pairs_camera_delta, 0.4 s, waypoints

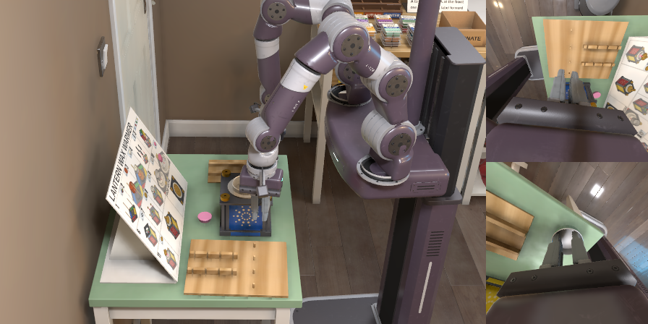R 81 -16 2151, 0 83 56, 73 -38 57, 21. L 41 123 1651, -1 82 57, -98 -12 15, 13. Base. Camera 1213, 1 -83 -56

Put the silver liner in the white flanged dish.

R: position x=+0 y=-3 z=-2 rotation rx=+0.0 ry=-0.2 rz=+0.3 grip=+8 | L: position x=+0 y=+1 z=+0 | base forward=+0 left=+0 turn_left=+0.1
